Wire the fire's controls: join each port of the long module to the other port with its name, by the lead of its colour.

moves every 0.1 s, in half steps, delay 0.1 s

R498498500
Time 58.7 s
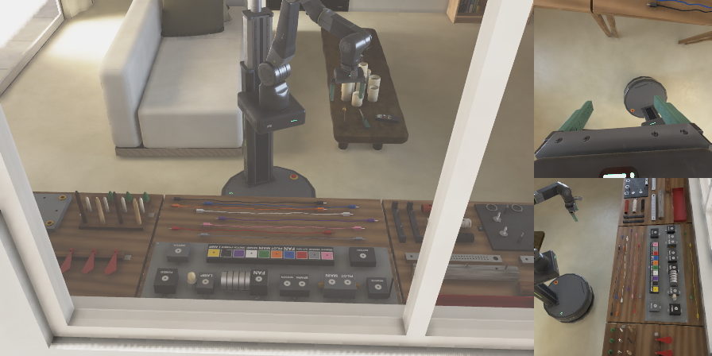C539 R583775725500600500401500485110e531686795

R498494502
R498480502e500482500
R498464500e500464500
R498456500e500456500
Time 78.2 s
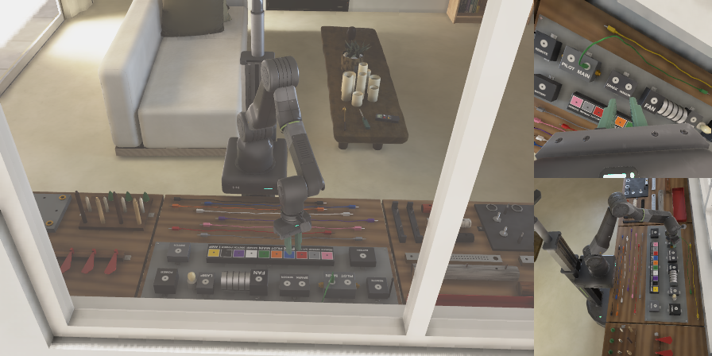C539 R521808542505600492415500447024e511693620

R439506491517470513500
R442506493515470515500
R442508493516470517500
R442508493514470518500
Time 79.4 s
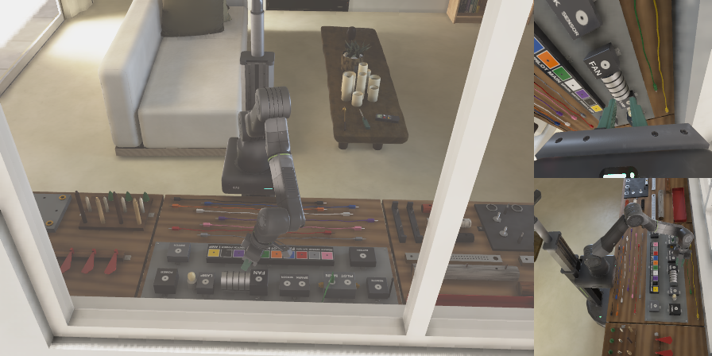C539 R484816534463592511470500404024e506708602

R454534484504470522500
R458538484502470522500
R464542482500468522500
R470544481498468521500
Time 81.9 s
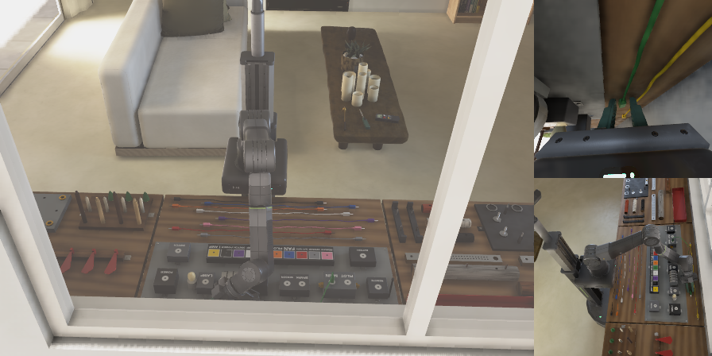C539 R451853514431571486520500402024e496741581

hold
hold
hold
hold
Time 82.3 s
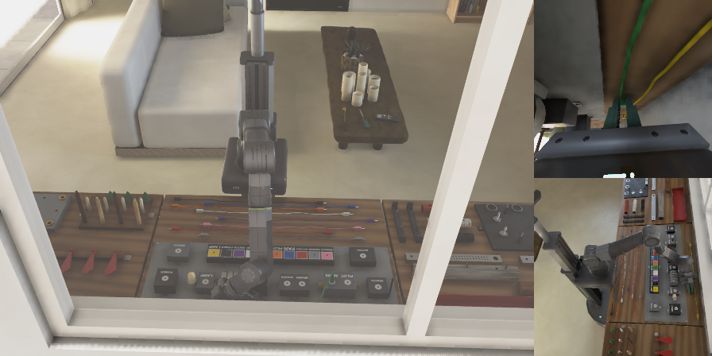C539 R450853514430571486519500402011e495742580

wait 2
R499486506500500498500
R501468514501502494500
R503444524503504485500
R506428531504506477500
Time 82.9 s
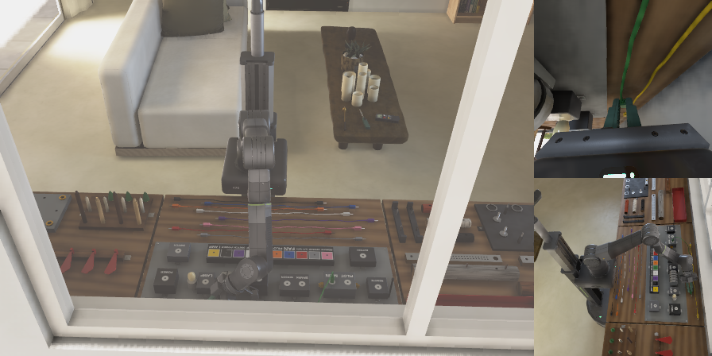C539 R451849516433573487519500402011e495738582

R509422535505510471500
R513424538506512466500
R516428540505512464500
R518430543503512465500
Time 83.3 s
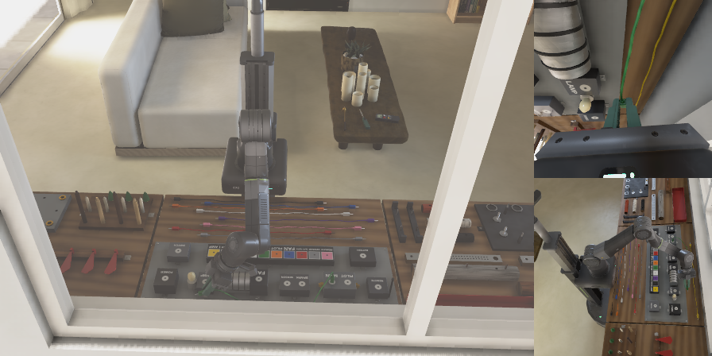C539 R453833524451587494512500401011e493720591

R525434546503512463500
R532436549503512463500
R536442552501512463500
R539448556501512463500
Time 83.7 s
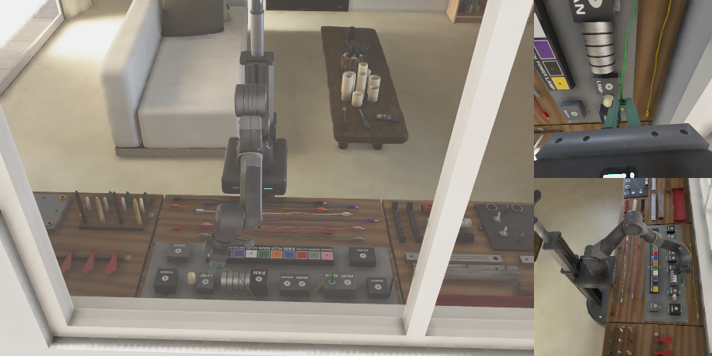C539 R459819534476597498503499400011e489705603

R545456557501510463500
R550464558499510464500
R552472559499512464500
R556478561499512464500
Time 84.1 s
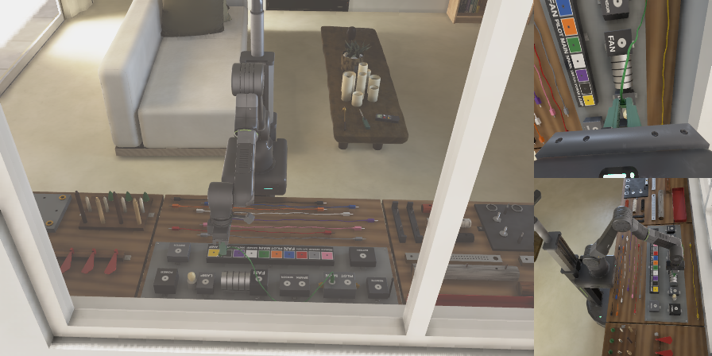C539 R469810546503600499494499400011e487694615

R560486560497512464500
R560494560497512464500
R560502560497510464500
R560510560495510464500
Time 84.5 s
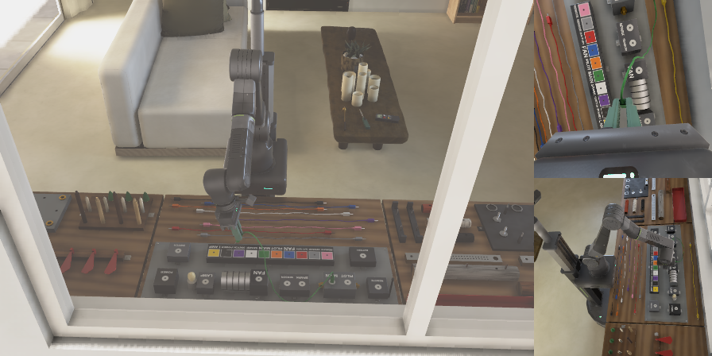C539 R481807559529596495485499401011e485687625

R556522557493512463500
R553536553493512463500
R545550546493510465500
R538562538492510467500
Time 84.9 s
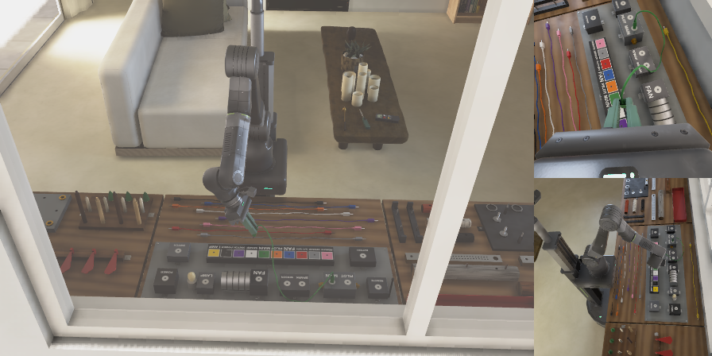C539 R493813570553584487477499403011e482686628

R526572528492510471500
R518576519494506479500
R510564512498504488500
R505544507499502496500
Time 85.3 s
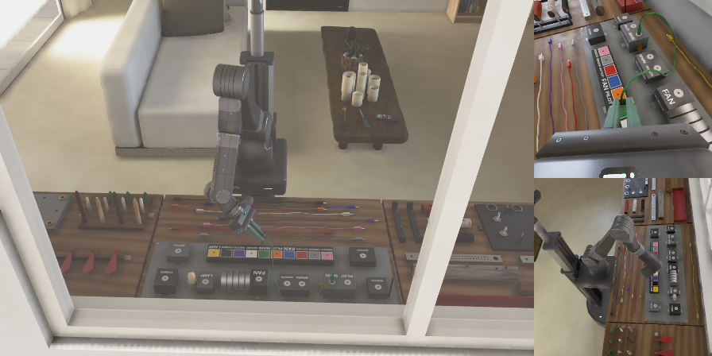C539 R499829575567572479471500404011e474696615

R503522506
R501506504
hold
hold
hold
